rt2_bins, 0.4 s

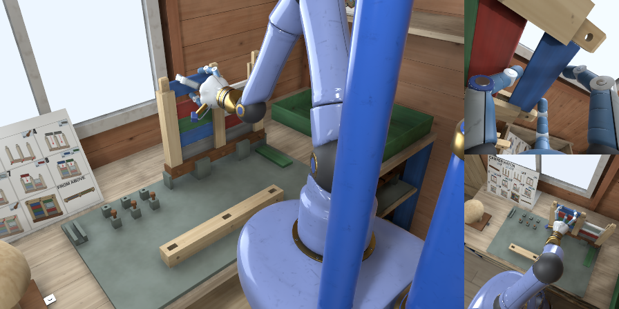R 631 -63 1113, 100 2 -1, 1 0 100, 67, tips 0 -40 148, 36 23 147, -36 23 147. Base. Camera -272 500 1519, 67 -52 -53, -63 -78 -3

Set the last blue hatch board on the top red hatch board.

0 115 127 122 124 131 129 108 128 120 127 131 129 127 125 129 127 128 128 128
